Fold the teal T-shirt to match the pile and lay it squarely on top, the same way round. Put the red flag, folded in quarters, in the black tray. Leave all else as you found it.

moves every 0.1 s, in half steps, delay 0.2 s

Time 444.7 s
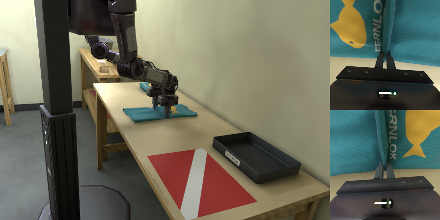C521 R514634574499600504589499545008e468551500 L497635608502600497411501455008e415547587

L496508498
R496506496
hold
hold
hold
R496508496
L496506498
hold
L496508498
hold
R496506496
hold
hold
R496508496
hold
hold
hold
R496506496
hold
hold
R496508496
hold
hold
hold
R496506496
hold
hold
R496508496
L496506498
hold
R496506496 L496508498
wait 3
R496508496
hold
hold
R496498496500500500500 L494498498
R496490496500500498500 L494490498502500498500
R498480496502500496500 L496480498502500496500
R496472496502500496500 L496472498502500496500
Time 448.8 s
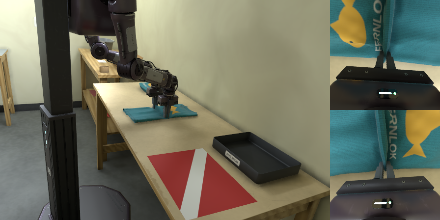C521 R514634574499600504589499545008e468551499 L497634608502600497411501455008e414548587

R496468496502500494500 L496468498502500496500
R498464498504500494500 L496464500504500494500
R500462498504500494500 L498462500504500494500
R500462498502500494500 L500460500502500494500
R500460498502500494500 L500458500502500492500
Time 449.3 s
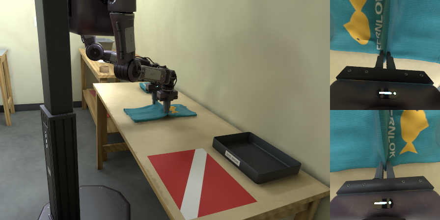C521 R514626574504600507589493545008e466552494 L496626608507600500411506455008e408550585

R500456500504500492500 L498456500504500492500
R500452498504500492500 L498454500504500494500
R500452498504500492500 L500452500504500494500
R500452500504500492500 L500452500504500492500
R502450500504500492500 L500450500504500492500
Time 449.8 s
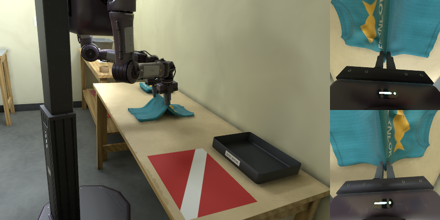C521 R514612573512599510588485545008e465552488 L497612608514599503412514455008e402551583

R500450500504500492500 L502448502504500492500
R500448500504500492500 L502448500504500490500
R502448500504502492500 L502448500504500490500
R504448500504500490500 L502448502504500490500
R504448502504500490500 L504448502504500490500
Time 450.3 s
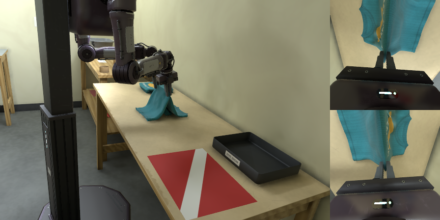C521 R515598574519597515587476543008e467552484 L497598608523597507413524456008e398552581

R506448502504500490500 L506450502506500490500
R506450502504500490500 L506450504506500490500
R506452502506500490500 L506450504504500490500
R506452504506500490500 L506452502504500492500
R506454502504500490500 L506454502504500492500
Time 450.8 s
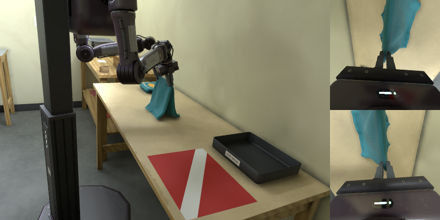C521 R517584575528594519584466542008e472551480 L499584609532594512416534457007e396552581

R508456502504500492500 L508456504504500490500
R508458504504500492500 L508458504504500492500
R506460504502500492500 L506460504504500492500
R506464504502500492500 L506462502504500492500
R506466504504500494500 L504468502504500494500
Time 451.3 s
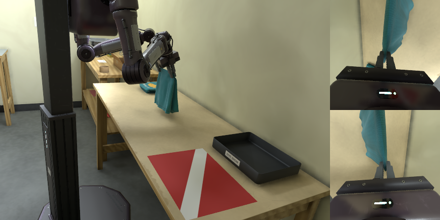C521 R519573576535591522581459541008e476550480 L501573610538591515419541459007e397552582

R504470502504500494500 L504470502502500494500
R502472502 L504474502502500494500
R502478500502500496500 L504478500502500496500
R500488500 L500486500
hold
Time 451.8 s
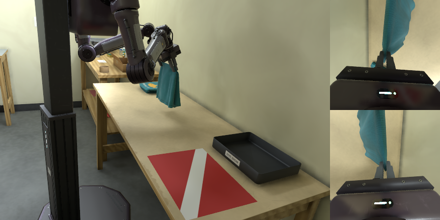C521 R521565577540588525579453540008e480549481 L503565611543588518421547460007e398552583

R498498500
hold
hold
hold
hold
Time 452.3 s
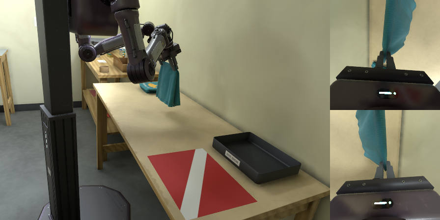C521 R521564577540588525579453540008e480549481 L503564611543588518421547460007e399552583

hold
hold
hold
hold
hold
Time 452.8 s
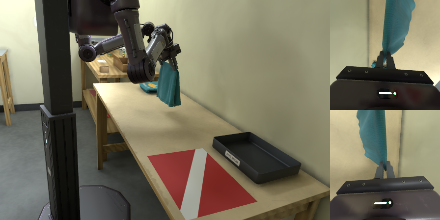C521 R521564577540588525579453540008e480549481 L503564611543588518421547460007e399552583

hold
hold
hold
hold
hold
hold
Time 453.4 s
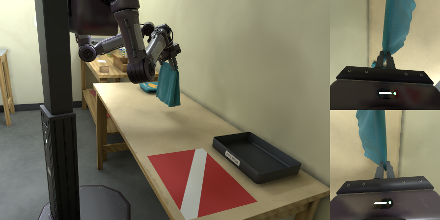C521 R521564577540588525579453540008e480549481 L503564611543588518421547460007e399552583

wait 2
B501504500
B504512499
B507522498
B509530497
B512538496
L496500504500500498500 B514544495
